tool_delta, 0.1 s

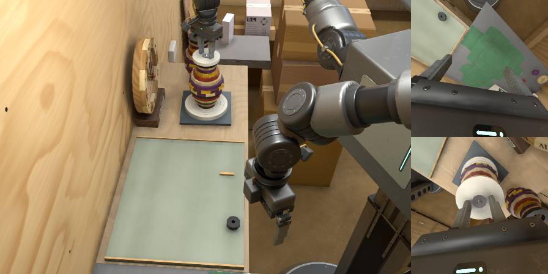R 4 823 1262, 0 100 0, -73 0 68, 38. L 118 696 480, 0 100 0, 37 0 -93, 110. Base. Camera 1091, 0 70 71, 100 0 0

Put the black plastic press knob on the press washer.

R500499491500500500500 L500500500 B500500500
